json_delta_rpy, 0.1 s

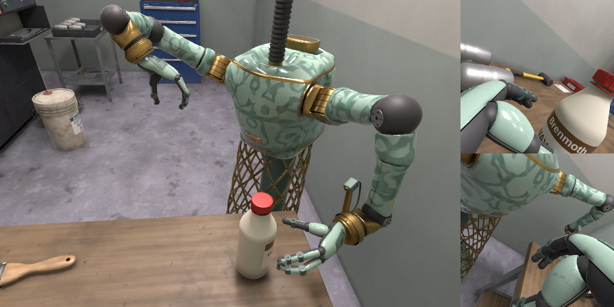R 338 -117 250, 0 0 -100, -47 88 0, 52, tips 13 7 104, 20 72 105, 5 72 105. L 396 263 107, 42 -88 -22, -90 -43 -3, 81, tips 13 11 103, 18 -89 104, 4 -90 105. Camera 721 365 542, -64 -49 -59, -63 78 4

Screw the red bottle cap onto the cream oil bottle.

{"right": {"position": {"x": 0.3, "y": -0.2, "z": -0.3}}, "left": {"position": {"x": -3.7, "y": 7.1, "z": 8.3}}}
